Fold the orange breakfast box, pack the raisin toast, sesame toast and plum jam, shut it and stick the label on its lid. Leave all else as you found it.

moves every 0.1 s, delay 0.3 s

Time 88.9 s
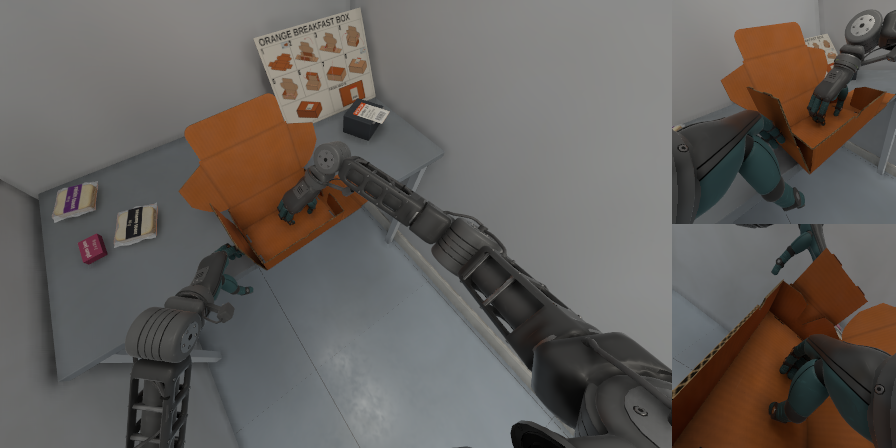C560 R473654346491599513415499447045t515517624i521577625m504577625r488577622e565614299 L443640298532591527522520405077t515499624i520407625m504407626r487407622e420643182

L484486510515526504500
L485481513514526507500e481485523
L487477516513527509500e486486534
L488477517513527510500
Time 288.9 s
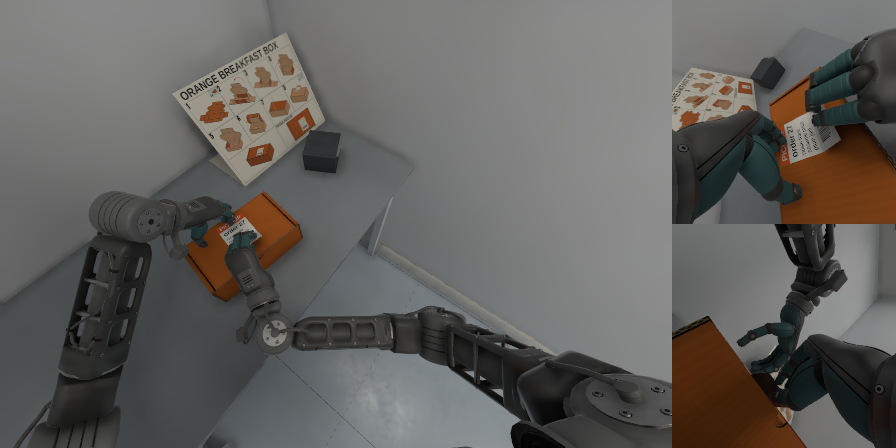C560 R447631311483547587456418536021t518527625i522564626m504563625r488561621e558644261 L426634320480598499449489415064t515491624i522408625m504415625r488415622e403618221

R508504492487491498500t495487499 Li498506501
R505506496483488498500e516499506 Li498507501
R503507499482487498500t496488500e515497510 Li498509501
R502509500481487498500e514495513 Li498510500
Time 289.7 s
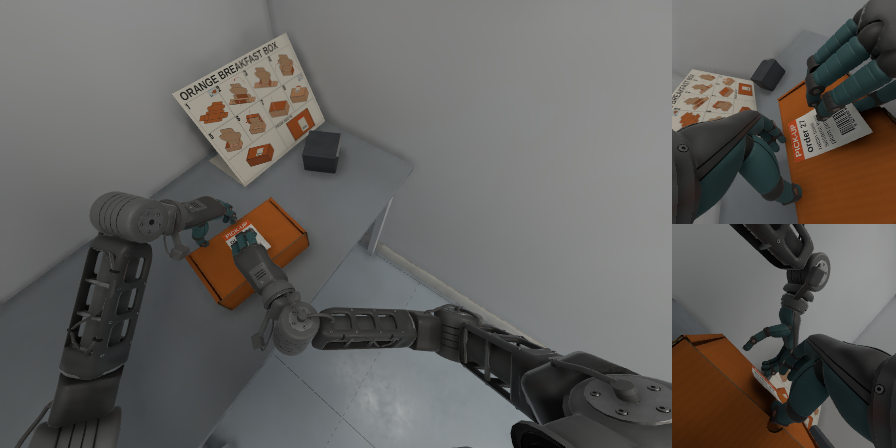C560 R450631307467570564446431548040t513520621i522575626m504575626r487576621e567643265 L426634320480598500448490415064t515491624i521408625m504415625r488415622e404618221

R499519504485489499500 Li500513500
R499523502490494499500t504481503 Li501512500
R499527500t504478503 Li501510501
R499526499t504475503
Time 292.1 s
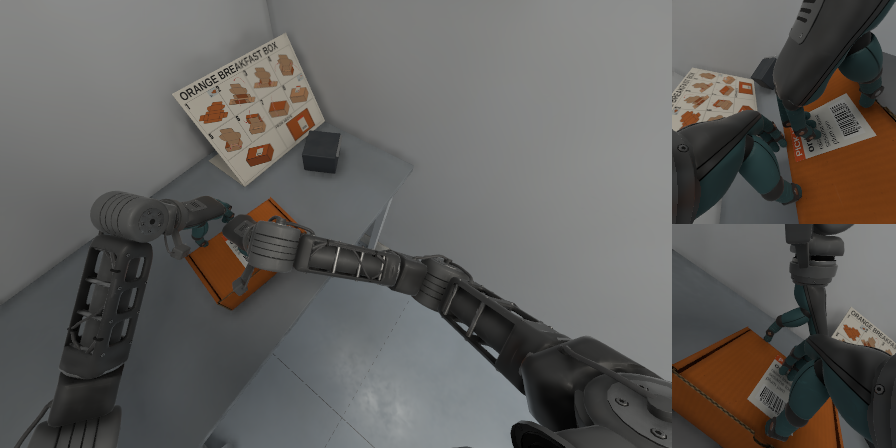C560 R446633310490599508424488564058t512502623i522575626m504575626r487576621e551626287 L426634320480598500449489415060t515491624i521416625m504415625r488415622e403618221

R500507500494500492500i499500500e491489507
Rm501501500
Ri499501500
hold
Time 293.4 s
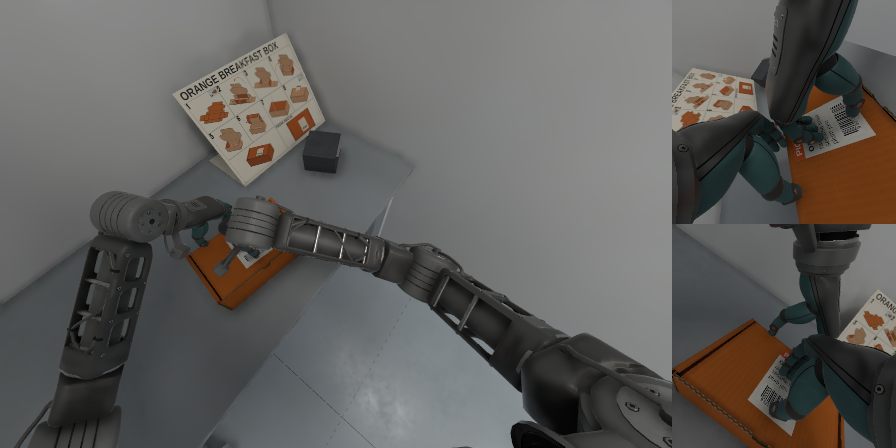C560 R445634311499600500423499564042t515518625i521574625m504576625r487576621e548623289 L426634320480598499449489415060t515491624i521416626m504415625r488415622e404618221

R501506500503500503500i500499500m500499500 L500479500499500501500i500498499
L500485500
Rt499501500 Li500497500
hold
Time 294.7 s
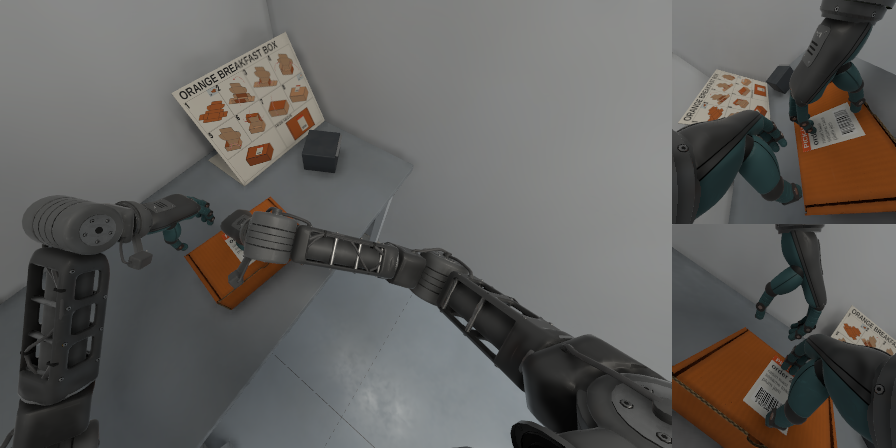C560 R448627312487599510424484563072t514501624i521589626m504589626r487589621e556624290 L417620309492599507457503410060t515491624i521416625m504415625r488415622e396619208

R549474527506499507500 L485489481505495493500
R548474528505499506500e551491502
R549474530505499506500
R539479523504499505500
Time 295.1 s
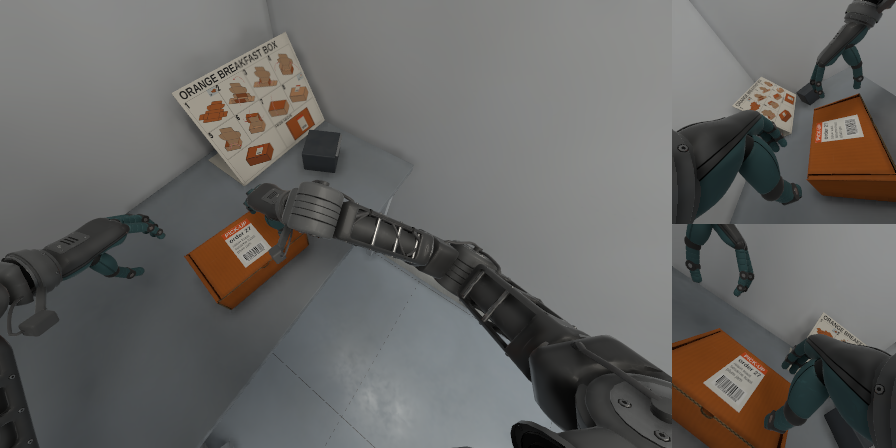C560 R466615322478596517425472561070t515504624i521589626m504590626r487590621e574623292 L405610295510597523474525407060t515491624i521416625m504415625r488415622e395623191

R520490511
R504498502
hold
hold
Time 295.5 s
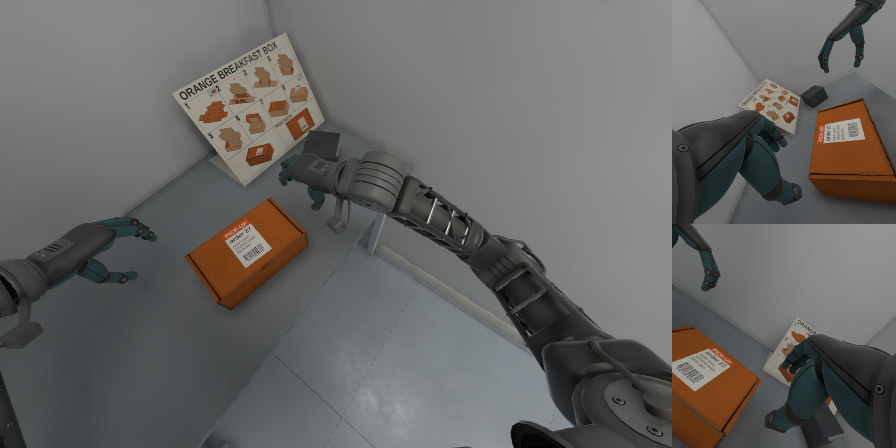C560 R483606332471593523427463557070t515504624i521589626m504590626r487590621e589620292 L405610294511597523474525407060t515491624i521416625m504415625r488415622e395624191

hold
hold
hold
R499501500
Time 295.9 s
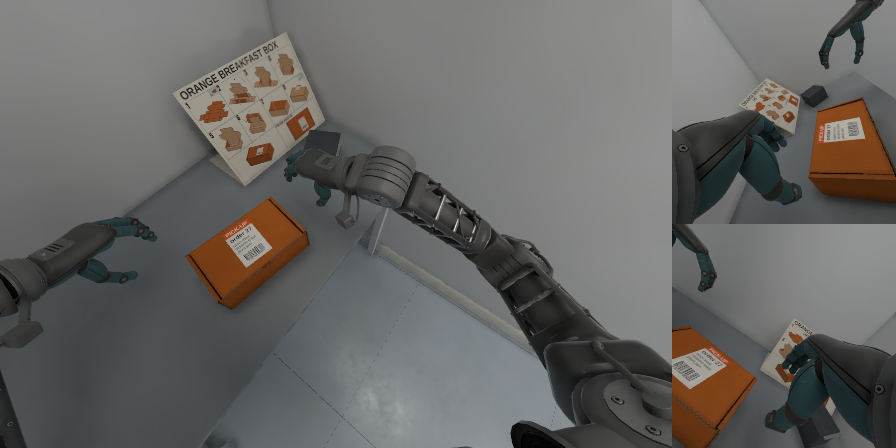C560 R483606333471593523427463557070t515504624i521589626m504590626r487590621e589620292 L405610294511597523474525407060t515491624i521416625m504415625r488415622e395623191

hold
hold
hold
hold
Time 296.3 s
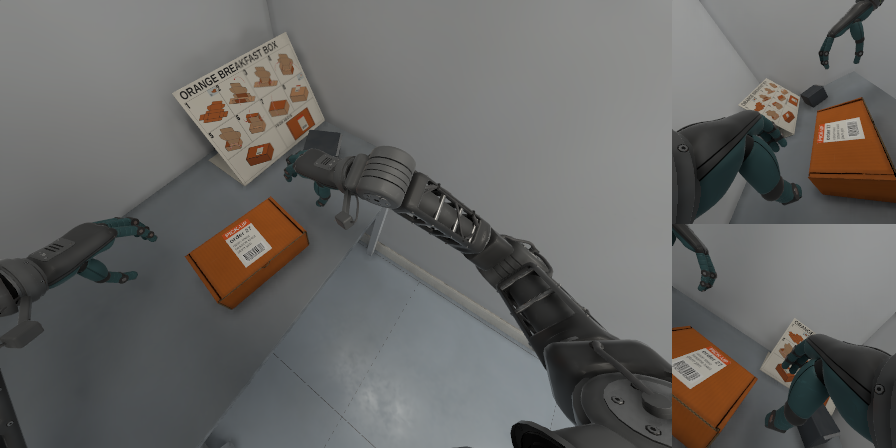C560 R483606333471593523427463557070t515504624i521589626m504590626r487590621e589620292 L405610294511597523474525407060t515491624i521416625m504415625r488415622e395623191

hold
hold
hold
hold
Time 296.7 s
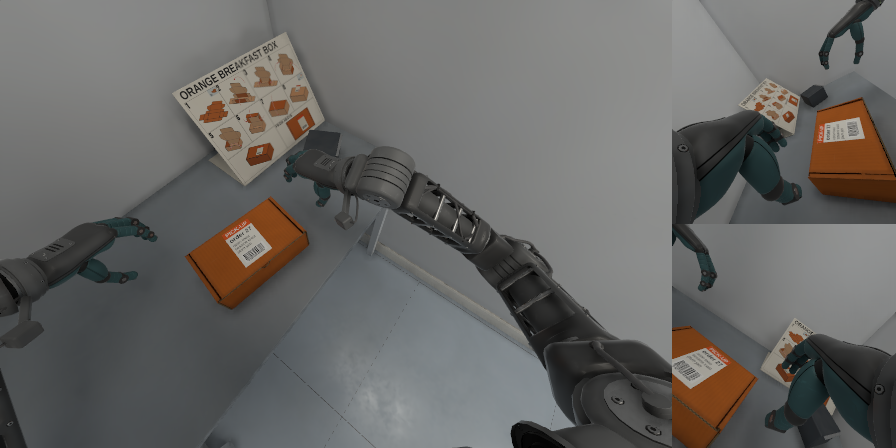C560 R483606333471593523427463557070t515504624i521589626m504590626r487590621e589620292 L405610294511597523474525407060t515491624i521416625m504415625r488415622e395623191

hold
hold
hold
hold
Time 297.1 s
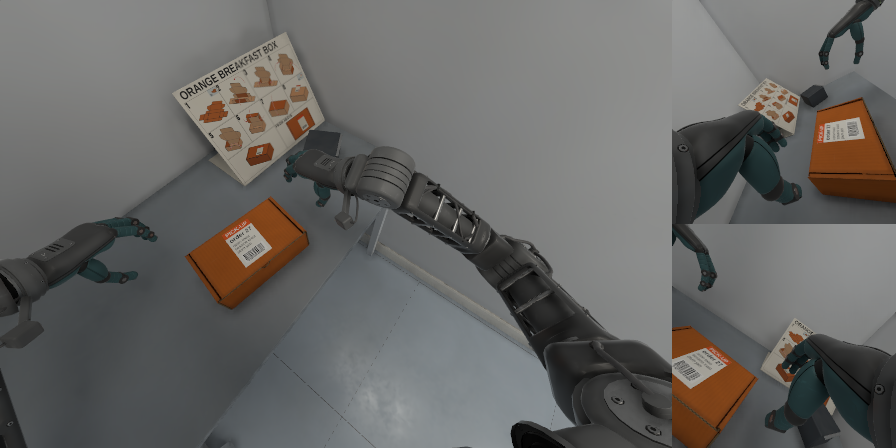C560 R483606333471593523427463557070t515504624i521589626m504590626r487590621e589620292 L405610294511597523474525407060t515491624i521416625m504415625r488415622e395623191

done
